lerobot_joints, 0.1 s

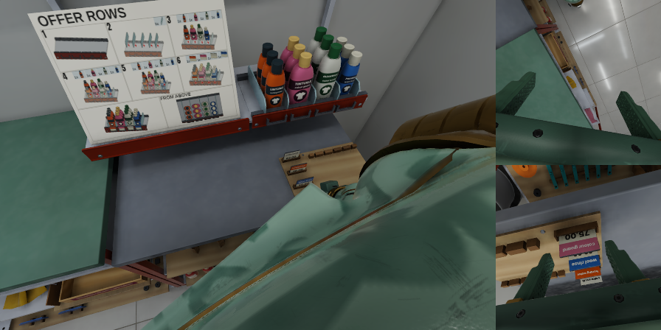R joints -53 7 18 134 22 -59 39, 173 -383 864, 48 -23 -85, 44 90 0, 70. L joints 168 67 -131 108 -113 142 -173, 324 379 1350, 1 1 -100, -43 90 0, 110. Torso joints 431. Base. Head -41 56. Camera 90 -46 1455, 42 -36 -83, -66 -75 0
{"right_j1.pos": -53.0, "right_j2.pos": 6.6, "right_j3.pos": 17.8, "right_j4.pos": 134.2, "right_j5.pos": 21.9, "right_j6.pos": -58.5, "right_j7.pos": 39.1, "right_grip.pos": 64, "left_j1.pos": 167.8, "left_j2.pos": 66.8, "left_j3.pos": -131.1, "left_j4.pos": 108.5, "left_j5.pos": -112.9, "left_j6.pos": 142.3, "left_j7.pos": -172.7, "left_grip.pos": 100, "t1.pos": 430.8, "forward.pos": 0.0, "left.pos": 0.0, "turn_left.pos": 0.0, "pan.pos": -41.1, "tilt.pos": 56.5}

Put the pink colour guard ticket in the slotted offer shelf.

{"right_j1.pos": -51.6, "right_j2.pos": 6.3, "right_j3.pos": 17.1, "right_j4.pos": 131.8, "right_j5.pos": 20.7, "right_j6.pos": -57.3, "right_j7.pos": 38.7, "right_grip.pos": 64, "left_j1.pos": 167.8, "left_j2.pos": 66.9, "left_j3.pos": -131.1, "left_j4.pos": 108.5, "left_j5.pos": -112.9, "left_j6.pos": 142.3, "left_j7.pos": -172.7, "left_grip.pos": 100, "t1.pos": 430.8, "forward.pos": 0.0, "left.pos": 0.0, "turn_left.pos": 0.0, "pan.pos": -41.1, "tilt.pos": 56.5}
